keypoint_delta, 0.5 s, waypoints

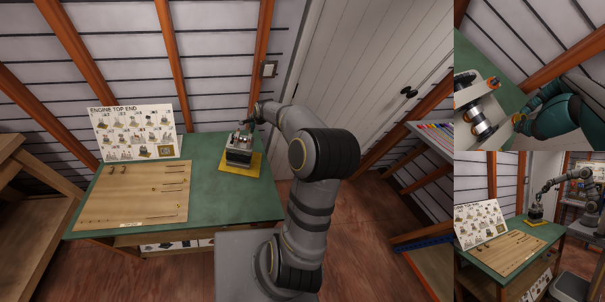R 114 517 573, 0 100 -1, -3 1 100, 2, tips 11 30 105, 14 50 106, 6 38 59. Base. Camera 746, 0 76 65, 100 0 0

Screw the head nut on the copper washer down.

R500500500499500493499501506t497496500i503504500m500500499 B500500500
